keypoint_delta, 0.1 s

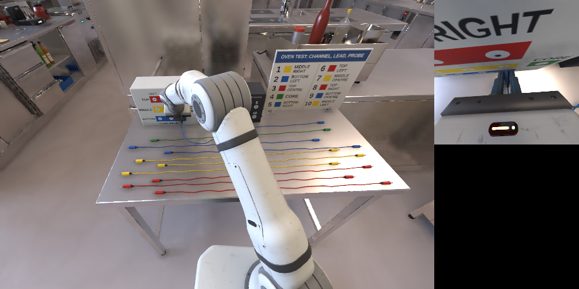R -175 536 702, -3 86 51, 100 1 5, 12. Base. Head 3 46. Camera 591, 0 72 70, 100 0 0

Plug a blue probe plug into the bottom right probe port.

R501501498512499503487498502 B500500500
